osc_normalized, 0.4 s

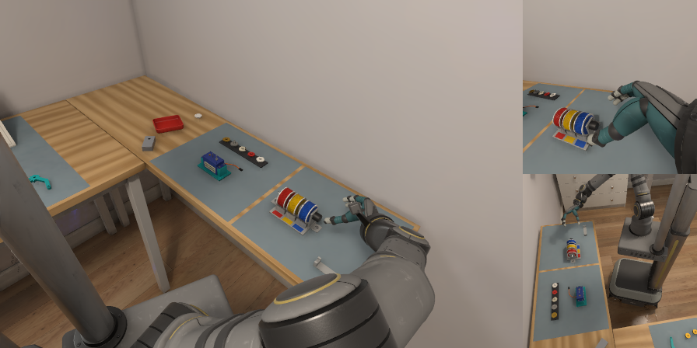R 464 158 124, -29 72 -63, 93 37 0, 70, tips 13 -2 105, 18 80 105, 3 81 105. Base. Camera 73 -167 629, 37 66 -66, 89 -44 6

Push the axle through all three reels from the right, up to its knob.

done
